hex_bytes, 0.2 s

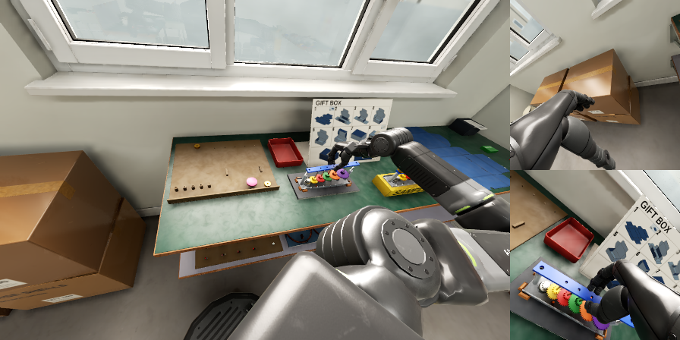R 357 442 468, 0 100 0, -22 0 98, 14, tips 16 30 124, 24 59 126, 7 60 125, -10 43 56, -22 41 51. L -447 311 16, 0 100 0, 71 0 -70, 96, tips 15 12 123, 21 -106 124, 4 -106 125, -13 -107 122, -28 -104 102. Base. Head -46 41. Camera 559, 7 73 68, 99 -10 0

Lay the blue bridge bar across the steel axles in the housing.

80480680A800800800FF9800800800800800800800800800800800800800800800800800800800800800000800800800800800800800800800800800800800800800800800800800800
